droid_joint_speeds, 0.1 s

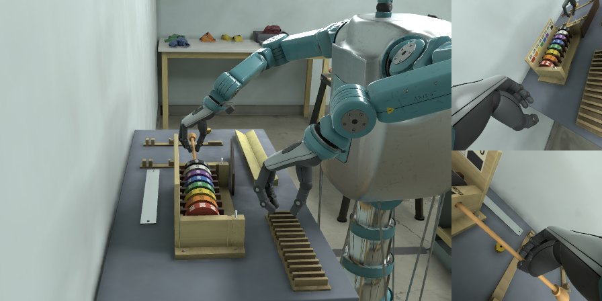R joints 69 60 -89 108 36 -54 65, 499 -279 68, 0 0 -100, 100 3 0, 5, tips 15 36 124, 24 57 125, 6 57 125. L joints 43 110 -56 122 110 -33 -22, 350 424 204, 0 0 -100, -88 48 0, 24, tips 15 -27 124, 24 -66 125, 6 -67 126. Torso joints 382. Base. Camera 531 1236 601, -8 -94 -34, -100 8 3

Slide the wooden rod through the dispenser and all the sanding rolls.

[-0.03, -0.20, 0.04, 0.05, -0.10, -0.21, 0.16, 1.00, 0.000, 0.000, 0.000, 0.000, 0.000, 0.000, 0.000, 0.000, 0.000, 0.00, 0.00, 0.00, 0.00, 0.00, 0.00, 0.00, 0.75, 0.000, 0.000, 0.000, 0.000, 0.000, 0.000, 0.000, 0.000, 0.000, 0.000, 0.000, 0.000, 0.00]
